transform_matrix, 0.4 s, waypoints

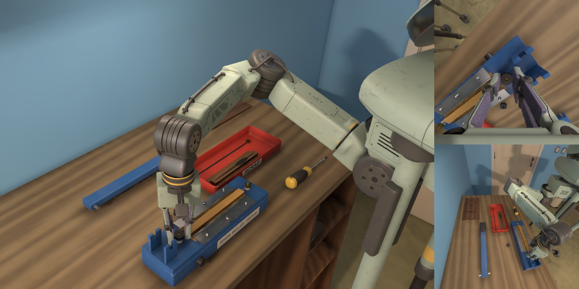R 365 458 92, 0 0 -100, 39 92 0, 23. Base. Camera -232 771 793, 68 -46 -57, -53 -84 4
matrix: -0.920 0.392 -0.002 0.365 0.392 0.920 0.001 0.458 0.002 0.000 -1.000 0.092; gripper: 0.023
base: 0.000 0.000 0.000

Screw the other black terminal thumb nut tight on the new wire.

matrix: -0.923 0.385 0.000 0.365 0.385 0.923 0.002 0.458 0.001 0.002 -1.000 0.099; gripper: 0.033
